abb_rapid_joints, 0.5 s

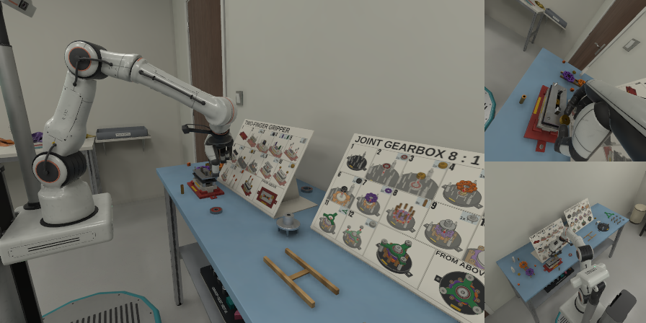R joints 27 18 98 13 90 -142, 557 -98 73, 2 3 -100, 27 96 3, 13, tips 24 41 154, 26 86 156, 9 63 99, -14 59 88, -31 58 79. Torso joints 417. Base. Camera 232 -1001 387, 43 86 -26, 89 -45 -1
MoveAbsJ [26.6,18.4,98.4,13.0,89.8,-142.1], vmax, fine, tool0;
g_MoveTo 12.6;
Set_thumb [23.7,40.5,154.3];
Set_index [25.6,85.7,156.2];
Set_middle [9.0,63.1,99.0];
Set_ring [-14.1,58.8,88.1];
Set_little [-31.1,58.2,79.3];
Set_torso [417.5];
Set_base [0.0,0.0,0.0];

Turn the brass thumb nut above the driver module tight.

MoveAbsJ [26.6,18.3,98.6,13.1,89.6,-142.1], vmax, fine, tool0;
g_MoveTo 5.1;
Set_thumb [8.3,46.7,154.4];
Set_index [40.2,80.5,156.3];
Set_middle [9.0,63.1,98.7];
Set_ring [-14.2,58.7,87.8];
Set_little [-30.5,58.3,78.9];
Set_base [0.1,0.1,0.0];
